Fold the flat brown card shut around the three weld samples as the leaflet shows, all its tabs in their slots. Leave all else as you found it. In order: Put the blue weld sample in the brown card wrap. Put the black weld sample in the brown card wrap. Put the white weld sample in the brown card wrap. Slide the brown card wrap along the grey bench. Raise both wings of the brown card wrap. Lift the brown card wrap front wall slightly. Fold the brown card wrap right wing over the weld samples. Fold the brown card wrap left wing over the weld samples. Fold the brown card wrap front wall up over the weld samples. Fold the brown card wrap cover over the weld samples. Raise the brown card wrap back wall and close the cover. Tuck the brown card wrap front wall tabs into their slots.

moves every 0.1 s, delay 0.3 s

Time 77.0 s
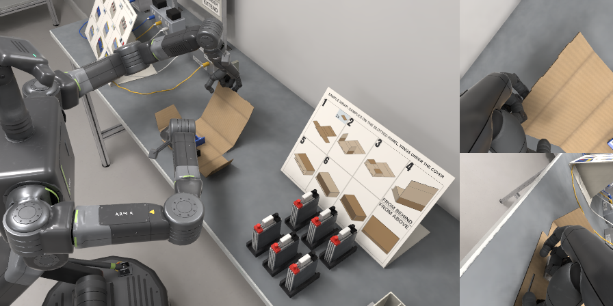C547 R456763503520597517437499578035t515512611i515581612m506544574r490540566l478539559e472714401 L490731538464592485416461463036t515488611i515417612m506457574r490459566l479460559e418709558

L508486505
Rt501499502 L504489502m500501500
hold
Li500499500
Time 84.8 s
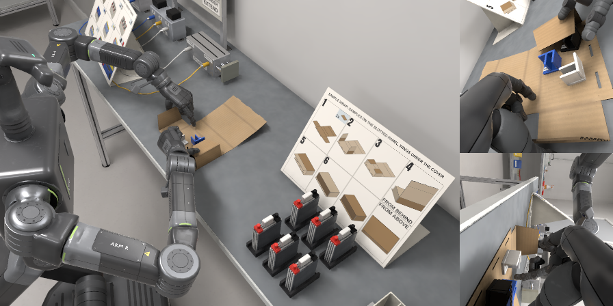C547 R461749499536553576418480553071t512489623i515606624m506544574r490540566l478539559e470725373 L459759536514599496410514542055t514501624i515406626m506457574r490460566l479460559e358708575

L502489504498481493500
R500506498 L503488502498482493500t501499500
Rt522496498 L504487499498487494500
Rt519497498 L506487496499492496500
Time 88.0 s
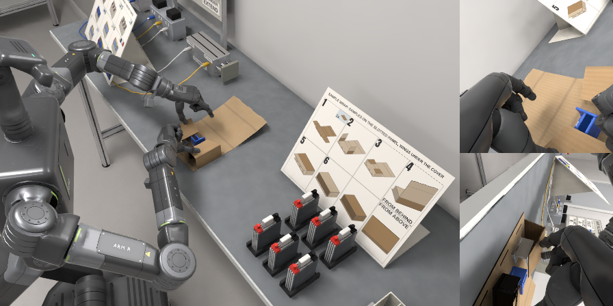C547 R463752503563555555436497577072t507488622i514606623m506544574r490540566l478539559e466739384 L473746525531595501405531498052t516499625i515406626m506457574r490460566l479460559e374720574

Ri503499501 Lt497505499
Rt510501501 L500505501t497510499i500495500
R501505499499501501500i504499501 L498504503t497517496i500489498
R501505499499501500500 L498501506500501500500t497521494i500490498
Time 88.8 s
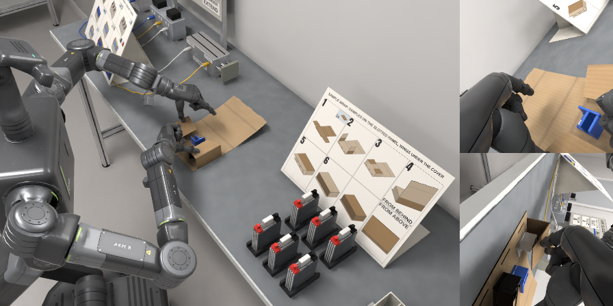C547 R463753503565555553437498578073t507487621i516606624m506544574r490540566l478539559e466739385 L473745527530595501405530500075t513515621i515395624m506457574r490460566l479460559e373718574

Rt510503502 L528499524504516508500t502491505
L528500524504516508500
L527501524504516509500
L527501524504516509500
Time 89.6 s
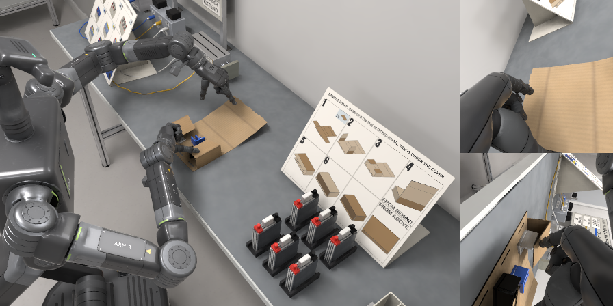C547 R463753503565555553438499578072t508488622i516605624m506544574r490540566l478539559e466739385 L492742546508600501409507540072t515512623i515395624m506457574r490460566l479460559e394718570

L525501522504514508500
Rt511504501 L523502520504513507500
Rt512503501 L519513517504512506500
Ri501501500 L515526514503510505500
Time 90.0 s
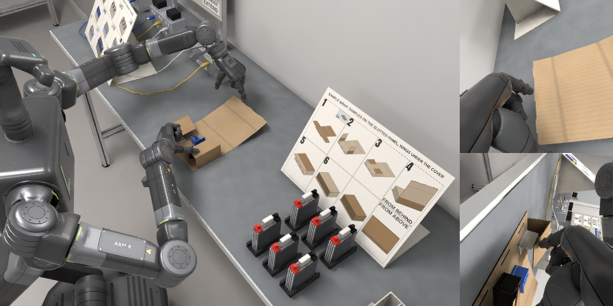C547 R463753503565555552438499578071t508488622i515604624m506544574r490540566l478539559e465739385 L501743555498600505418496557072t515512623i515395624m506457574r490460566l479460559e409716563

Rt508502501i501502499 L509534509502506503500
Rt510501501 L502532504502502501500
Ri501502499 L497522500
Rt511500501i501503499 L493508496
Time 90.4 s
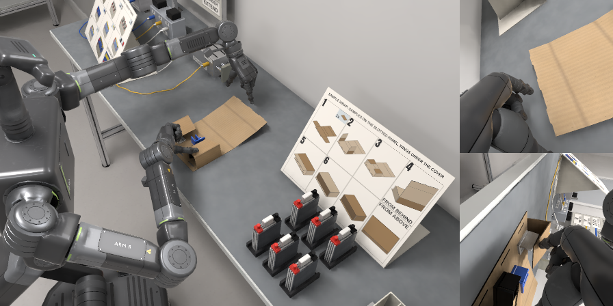C547 R463752503565555552438499578067t508492622i515604624m506544574r490540566l478539559e465739386 L509752562491599509430487570072t515512623i515395624m506457574r490460566l479460559e428708548

Ri501504499 L493496494
Rt511501501i501505499 L494491495
Rt512501501 L495486495
Ri501503499 L494481494
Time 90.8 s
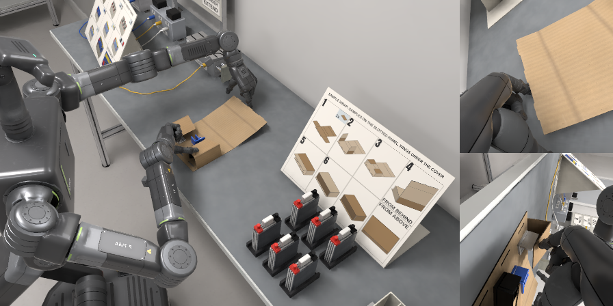C547 R463753503565555553438499578067t508492622i515604624m506544574r490540566l478539559e466739386 L507757561491599510430486570072t515512623i515395624m506457574r490460566l479460559e425713551

L491474492i501499500e490492511
Rt513500501 L488470490
L483467486499501500500
L480466481497501499500i502500500
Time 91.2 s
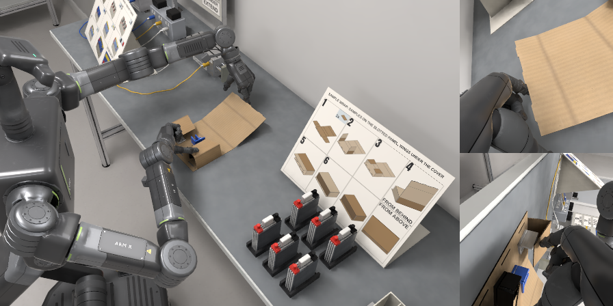C547 R463753503565555552438499578068t508493623i516607623m506544574r490540566l478539559e465739386 L505750559491599510429486569072t515512623i514395624m506457574r490460566l479460559e421712554

Ri501500500 L477470476493503498500
Ri500499500 L477476473490504496500i502500500
Rt513500501 L483486479491504497500
Rt514500501 L492494490i501496499
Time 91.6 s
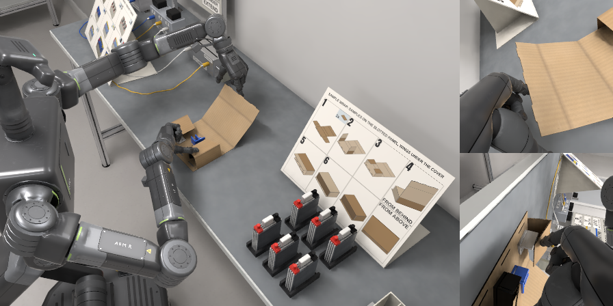C547 R463753503565555552438499578069t508492622i516607623m506544574r490540566l478539559e466739386 L497737552493600506430491571071t515512623i515396624m506457574r490460566l479460559e414711560

L498498497498501500500i501495498
Li501495498
Ri500504498 L500499499i500496499
Ri500505498 Li500495498
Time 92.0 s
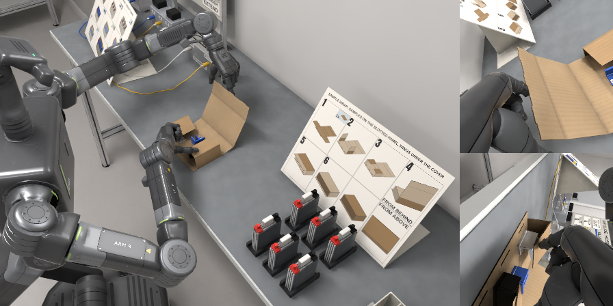C547 R463753503565555553437499578067t508491623i515603625m506544574r490540566l478539559e466739386 L493733547496600498432499574071t515512623i516396624m506457574r490460566l479460559e410713563

Rt514499500i500506498
L501500498i500498499
Ri501505498
Rt511500501
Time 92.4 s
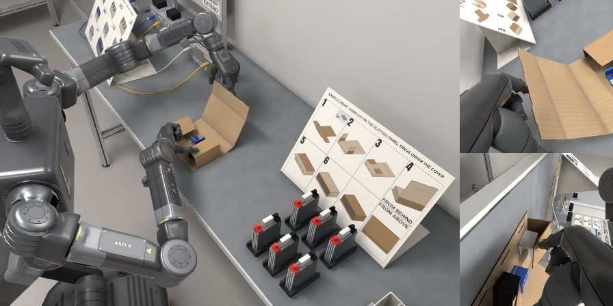C547 R463753503565555552437500578067t509492623i515604624m506544574r490540566l478539559e466739386 L493733547496600498432499574073t515512623i516392623m506457574r490460566l479460559e410713563

Rt513500501 Li499500500
Rt510501501 Li500501501
Rt512501501 Li500502501
hold
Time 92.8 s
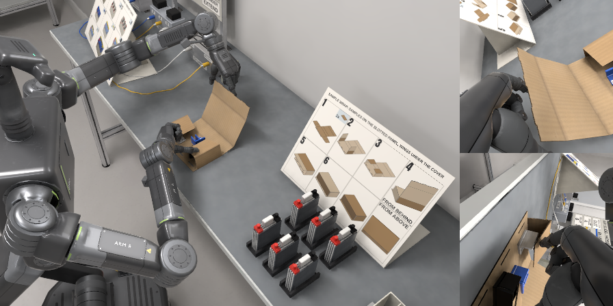C547 R463753503565555552438500578068t508492623i515605624m506544574r490540566l478539559e466739386 L493734546496600498433499574073t515512623i515392623m506457574r490460566l479460559e410713563

Li500502501
Rt513500500
Ri500503498
Rt512500501 Li501501500
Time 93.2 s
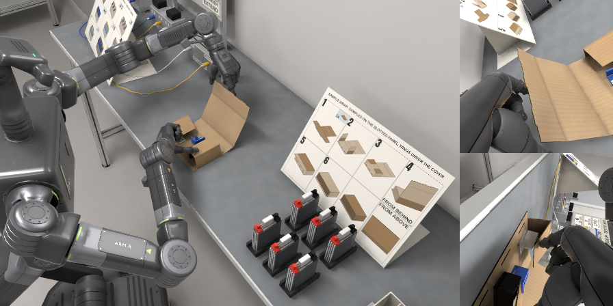C547 R463753503565555552438499578067t508492623i516605624m506544574r490540566l478539559e466739386 L493734546496600498432499574072t515512623i515394624m506457574r490460566l479460559e410713563

Rt510501501
Rt511501501i500504498
Rt512501501
hold
Rt513500501i501506497
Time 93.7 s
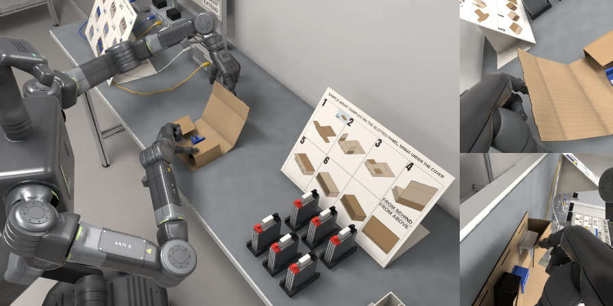C547 R463753503565555552438499578067t508492622i515605624m506544574r490540566l478539559e466739386 L493734546496600498432499574071t515512623i515395624m506457574r490460566l479460559e410713563

Li500501500
Li500502501
Ri500506497 Li500503501
Rt513500501i500506497 Li501504501
Ri500506497 Li501505501
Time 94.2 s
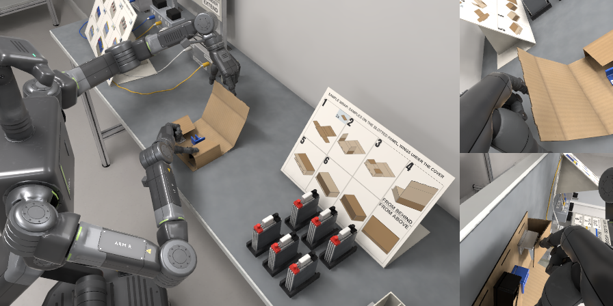C547 R463753503565555552438500578068t508492622i515606624m506544574r490540566l478539559e466739386 L493734546496600498432499574071t515512623i515396624m506457574r490460566l479460559e410713563

Rt514500501
Li500503501
Li500503501
Li500504501
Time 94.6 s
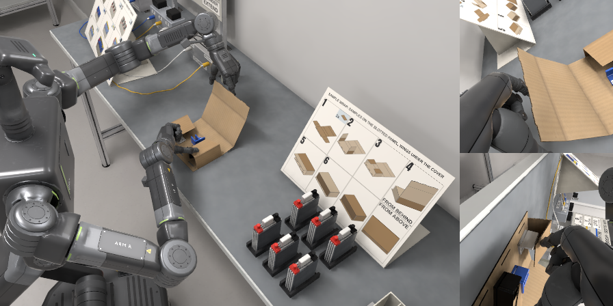C547 R463753503565555552438500578069t508492622i515608623m506544574r490540566l478539559e466739386 L493734546496600498432499574068t515512623i516401625m506457574r490460566l479460559e410713563

Rt514500501
hold
Rt515500501i501505498
hold
Ri501504498
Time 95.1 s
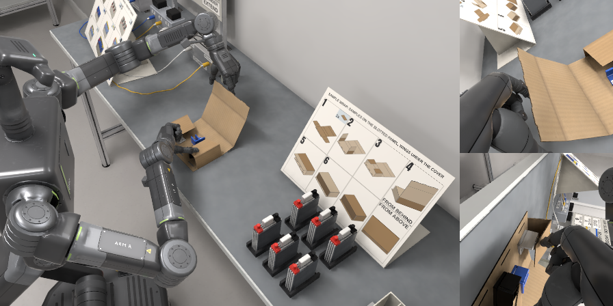C547 R463753503565555552438500578069t508492623i515608623m506544574r490540566l478539559e466739386 L493734546496600498432499574066t515512623i515405626m506457574r490460566l479460559e410713563

hold
Ri501501499
Rt514499500
R501505498500501501500i500502499 L494497491496502498500
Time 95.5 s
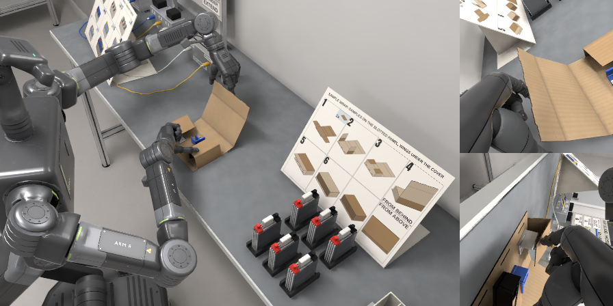C547 R463752503565555552438500578069t509492623i515609622m506544574r490540566l478539559e466739386 L493734546496600498432499574066t515512623i515405626m506457574r490460566l479460559e410713563

R501506498498501500500t513500500i500503498 L486495479490504495500i501501501
Rt511500500i500503498 L481501471485506493500
L481510470484506493500
Rt510500501 L487512478488504495500i501500500
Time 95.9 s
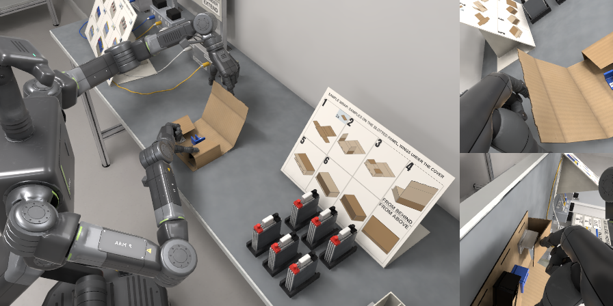C547 R463753503566554552438502578069t509492623i515607623m506544574r490540566l478539559e466739386 L491733543499600492434506575066t515512623i515405626m506457574r490460566l479460559e407715564

Rt509500501 L494506489i500498499
Rt509501501i503503498 Li500497499
R501504498499501501500i503504498 Li500496499
Rt510501500 Li500497499
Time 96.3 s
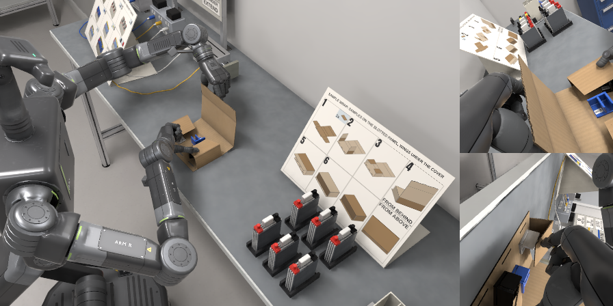C547 R463753503566555551438502578069t509491622i514607623m506544574r490540566l478539559e466739386 L486736533505597476440523577066t515512623i516405627m506457574r490460566l479460559e400722566

Ri504504498
R500505498500500501500 L499499499
Rt510500501
R500505498
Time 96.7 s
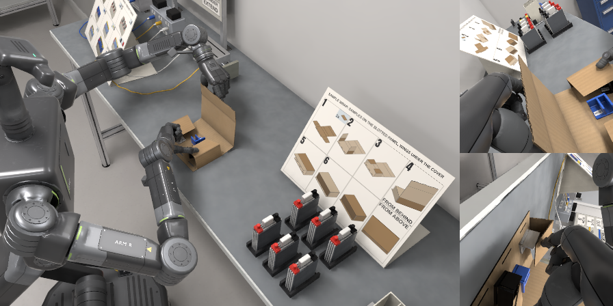C547 R463753503566555551438502578069t509492622i514608623m506544574r490540566l478539559e466738387 L486736533505597475440523577068t515512623i516402625m506457574r490460566l479460559e400722566

Ri504503498 Li500501500
Rt511500501i505504499
Lt500501500i500502501
Li500502501
Ri504501500
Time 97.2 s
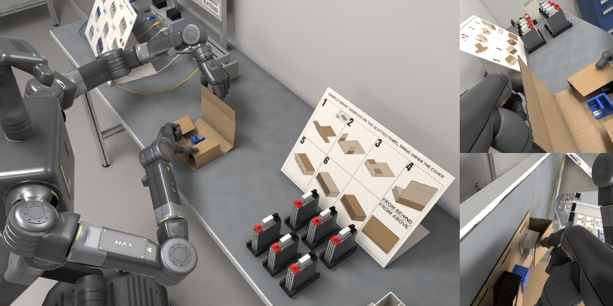C547 R463753503566555551438502578069t509492622i514607623m506544574r490540566l478539559e466739386 L486736534505597475440523577068t515512623i516402625m506457574r490460566l479460559e400722566

Ri504499500 Li500502500
Rt511500501i504498501
Rt512500501i504497501
R501505498
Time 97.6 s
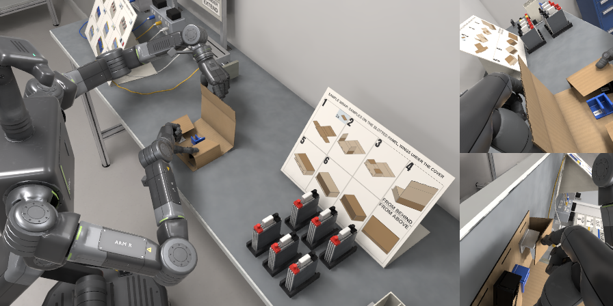C547 R463753503566555551438502578070t509492622i515611622m506544574r490540566l478539559e466739386 L486736534505597475440523577068t515512623i515404626m506457574r490460566l479460559e400722566

hold
hold
Rt512500500
hold
Ri503502499 Lt501499500i501501500
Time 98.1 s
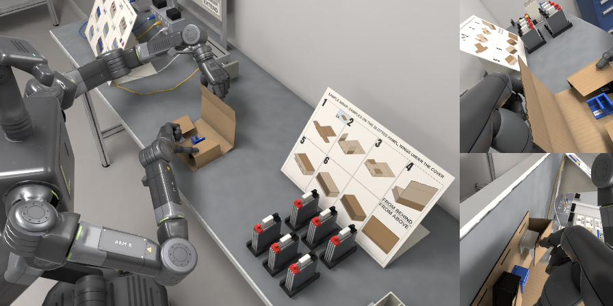C547 R463753503566555552437502578068t510491622i516606624m506544574r490540566l478539559e466738386 L486736534505597476440523577067t515513623i515405626m506457574r490460566l479460559e400722566

Rt512500501i503503499
Li501501501
Lt500501500i501502501
Ri503503498 Li500502501
Ri503504498 Li500501500
hold
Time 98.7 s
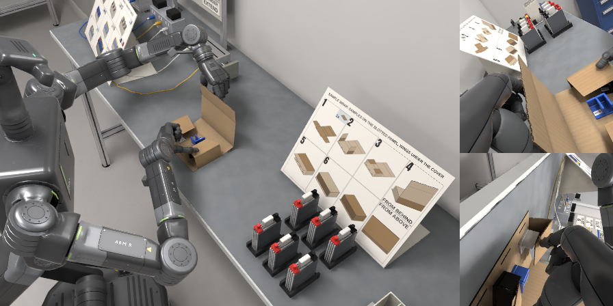C547 R463753503566555552438502578068t510491623i516606623m506544574r490540566l478539559e466738386 L486736533505597475440523577066t516512623i516405626m506457574r490460566l479460559e400722566

Li500499500
hold
Li500499500
Ri502504498 Li500499499
Ri502505498 Li500498499
Li501497499
Lt500499500
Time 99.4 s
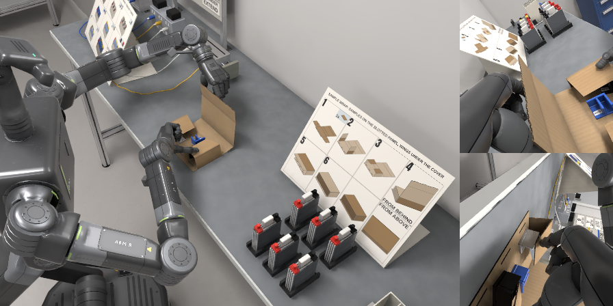C547 R463753503566554551438502578068t510492623i516607623m506544574r490540566l478539559e466738386 L486736534505597476440523577067t515513623i515405626m506457574r490460566l479460559e400722566

Ri502504498
hold
L500499498t500501500i500501500
Li500501501
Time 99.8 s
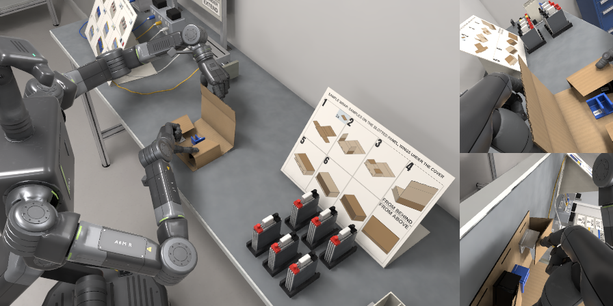C547 R463753503566555551438503578069t510492623i515608623m506544574r490540566l478539559e466738387 L486736534505597476440523577067t515511623i516403625m506457574r490460566l479460559e400722566

Li500501501
Li500502500
Li500502500
Li500501500
Ri502503498 Li500499500
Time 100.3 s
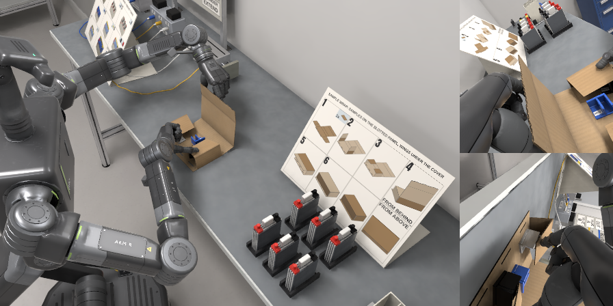C547 R463753503566555551438503578069t510492623i515608623m506544574r490540566l478539559e466738387 L486736533505597475440523577067t515513623i516405626m506457574r490460566l479460559e400722566

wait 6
Li500499500
hold
hold
Rt511499500
hold
Rt511500500 Li500499500
Rt510500500
L500494500
L502483503i501499499e504490501
L501472505i501499499
L495467505500500499500i501498499
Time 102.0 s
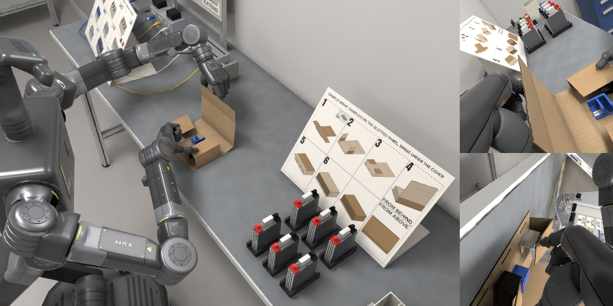C547 R463753503566555551438502578069t509492622i515608623m506544574r490540566l478539559e466738386 L486736534505597476440523577068t515512623i515403626m506457574r490460566l479460559e400722566

Ri503503499 L485475501500500497500
L473499494501499495500i500500501
Rt511499501i503502499 L464521488501499495500i500501501
L460532485501499495500i500503501
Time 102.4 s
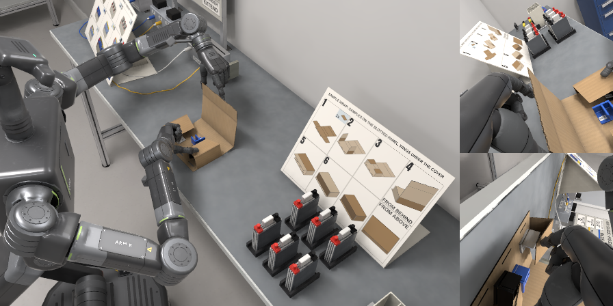C547 R463753503566555551438502578069t509492622i515608623m506544574r490540566l478539559e466739387 L484725535507597475440524577069t515512623i516401625m506457574r490460566l479460559e400717567

L462533485500499495500
Rt512500501 L468535484500499495500e449494509
L476536485500499497500
L486533488
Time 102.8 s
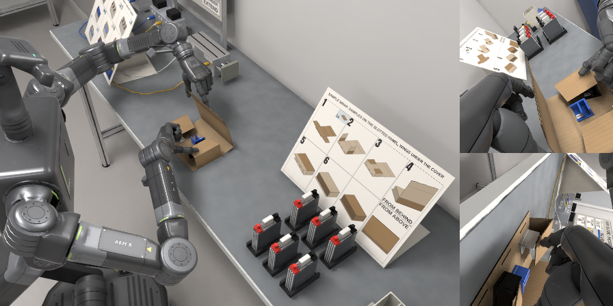C547 R463753503566555551438502578069t509491622i515607623m506544574r490540566l478539559e466739386 L470736530515596477441527576068t515512623i515402626m506457574r490460566l479460559e379721573

L496526490
L504514489500500500500
L507508486i502502500
Rt512500500i502504498 L508505485
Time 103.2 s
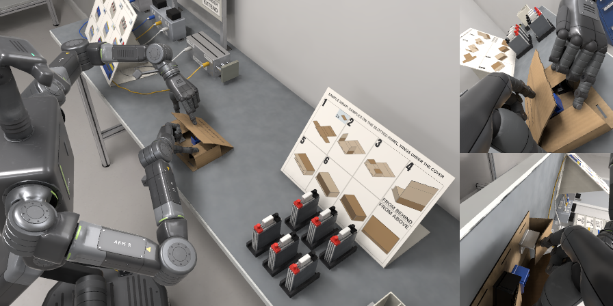C547 R463753503566555551438502578069t510491623i515607623m506544574r490540566l478539559e466738386 L463748526519595477441530575069t515512623i514401625m506457574r490460566l479460559e368719574

R501505497500500502500 L508504485i505502501
L507504486i506503502
R501505498 L505504488t500494502i506503502
R501505499500501502500i503507497 L501504493t500491503i507504502
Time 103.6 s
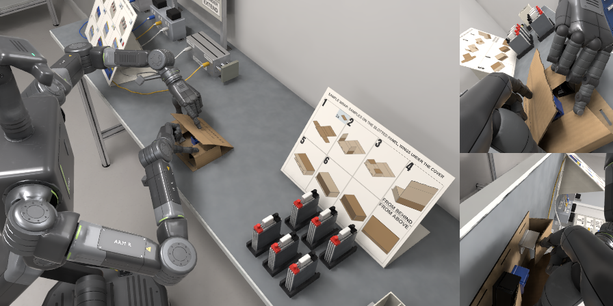C547 R463753503566555552437502578068t510491622i515606624m506544574r490540566l478539559e466738386 L466749522520595477440531574073t515517621i512401624m506457574r490460566l479460559e372722573

L497503498t500489504
Ri504509496 L492499503t500489504i508503502
Ri504509496 L490495506t500490504i508505502
Rt511499501i504509496 Lt500491503
